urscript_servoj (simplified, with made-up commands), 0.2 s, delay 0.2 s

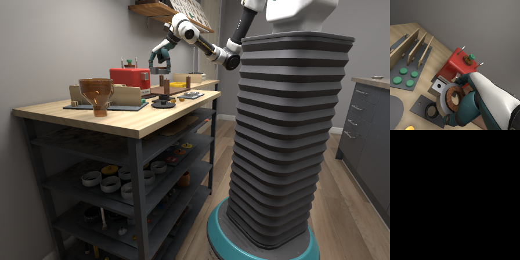R joints -2 27 121 -4 -96 56, 387 -404 991, 0 -1 -100, 64 -77 1, 76, tips 14 2 125, 24 92 126, 6 93 125, -10 43 56, -22 42 51. Torso joints 454. Base. Camera 720 560 1025, -46 -83 -32, -88 48 2
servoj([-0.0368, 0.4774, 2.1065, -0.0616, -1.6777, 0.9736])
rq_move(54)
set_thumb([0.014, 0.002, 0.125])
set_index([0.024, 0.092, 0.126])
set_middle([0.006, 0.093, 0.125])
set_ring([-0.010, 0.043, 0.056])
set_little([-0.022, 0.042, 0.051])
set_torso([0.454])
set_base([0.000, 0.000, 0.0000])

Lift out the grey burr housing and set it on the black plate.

servoj([-0.1357, 0.3382, 1.9580, -0.2019, -1.4331, 0.9715])
rq_move(93)
set_thumb([0.017, 0.054, 0.114])
set_index([0.022, 0.066, 0.124])
set_middle([0.006, 0.066, 0.120])
set_little([-0.021, 0.041, 0.051])
set_base([0.000, 0.000, -0.0001])
